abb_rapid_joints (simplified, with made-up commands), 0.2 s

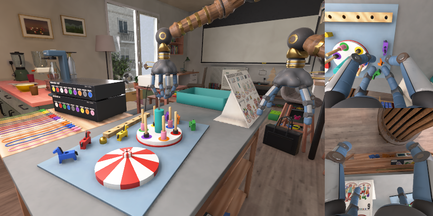R joints 50 -19 -74 118 -20 -111 -75, 408 11 130, 0 0 -100, 0 100 0, 195, tips 0 -110 179, 109 0 179, 0 109 179, -109 0 179. L joints -17 79 115 91 -78 -66 116, 615 513 163, -2 0 -100, 96 26 -2, 31, tips 0 25 179, 25 0 179, 0 -25 178, -25 1 179. Torso joints 549. Base. Camera -259 548 346, 96 -3 -28, -3 -100 0
T_ROB_R: MoveAbsJ [50.3,-19.2,-74.2,118.0,-20.0,-111.2,-74.5], v10, fine, tool0;
T_ROB_R: g_MoveTo 195.4;
T_ROB_R: Set_thumb [0.0,-109.6,178.9];
T_ROB_R: Set_index [109.4,0.0,179.0];
T_ROB_R: Set_middle [0.0,109.4,179.0];
T_ROB_R: Set_ring [-109.4,0.0,179.0];
T_ROB_L: MoveAbsJ [-16.7,78.8,114.5,91.3,-77.9,-66.5,116.0], v10, fine, tool0;
T_ROB_L: g_MoveTo 30.7;
T_ROB_L: Set_thumb [0.0,24.9,178.6];
T_ROB_L: Set_index [24.9,-0.3,178.7];
T_ROB_L: Set_middle [0.1,-25.4,178.5];
T_ROB_L: Set_ring [-24.5,0.5,178.7];
Set_torso [548.8];
Set_base [0.0,0.0,0.0];

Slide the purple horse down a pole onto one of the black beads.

T_ROB_R: MoveAbsJ [50.4,-19.2,-74.3,118.1,-20.0,-111.4,-74.5], v10, fine, tool0;
T_ROB_L: MoveAbsJ [-14.9,75.9,115.5,83.8,-77.2,-63.7,115.3], v300, fine, tool0;
T_ROB_L: g_MoveTo 30.8;
T_ROB_L: Set_thumb [0.0,24.7,178.6];
T_ROB_L: Set_index [25.0,-0.3,178.6];
T_ROB_L: Set_middle [0.1,-24.7,178.4];
T_ROB_L: Set_ring [-24.6,0.5,178.7];
Set_torso [547.7];
